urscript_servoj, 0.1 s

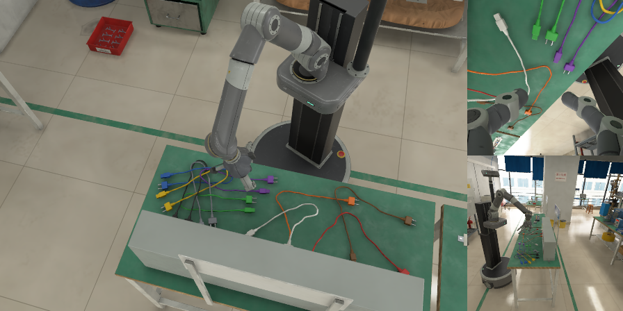R joints 17 34 25 101 -160 -70 -25, 545 88 1035, -24 22 -94, -64 -77 -2, 47, tips 0 -36 176, 30 125 157, 0 34 178, -30 125 157. Torso joints 843. Base. Camera 1091 554 2471, -35 -35 -87, -64 77 -5
servoj([0.2935, 0.5986, 0.4394, 1.7670, -2.7927, -1.2270, -0.4400])
rq_move(177)
set_thumb([0.000, -0.036, 0.176])
set_index([0.030, 0.125, 0.157])
set_middle([0.000, 0.034, 0.178])
set_ring([-0.030, 0.125, 0.157])
set_torso([0.843])
set_base([0.000, 0.000, 0.0000])

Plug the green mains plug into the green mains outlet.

servoj([0.2976, 0.6042, 0.4412, 1.7567, -2.8257, -1.2489, -0.4196])
rq_move(176)
set_index([0.030, 0.124, 0.158])
set_middle([0.000, 0.035, 0.178])
set_base([0.000, 0.000, 0.0001])
